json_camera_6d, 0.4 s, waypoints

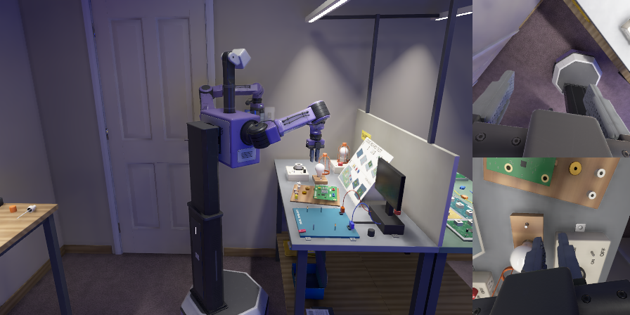R 457 13 1905, 0 96 28, -99 5 -16, 20. L 140 -248 2207, 1 96 29, 53 24 -82, 94. Base. Camera 731, -1 -96 -29
{"right": {"position": [0.457, 0.013, 1.905], "rotation": [0.168, 0.279, -0.946, -0.986, 0.051, -0.160], "gripper": 0.020}, "left": {"position": [0.140, -0.248, 2.207], "rotation": [0.851, -0.162, 0.500, 0.526, 0.243, -0.815], "gripper": 0.094}, "base": [0.000, 0.000, 0.000]}

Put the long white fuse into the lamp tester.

{"right": {"position": [0.512, 0.087, 1.954], "rotation": [-0.396, 0.271, -0.877, -0.918, -0.101, 0.383], "gripper": 0.020}, "left": {"position": [0.140, -0.248, 2.207], "rotation": [0.851, -0.162, 0.500, 0.526, 0.242, -0.815], "gripper": 0.094}, "base": [0.000, 0.000, 0.000]}
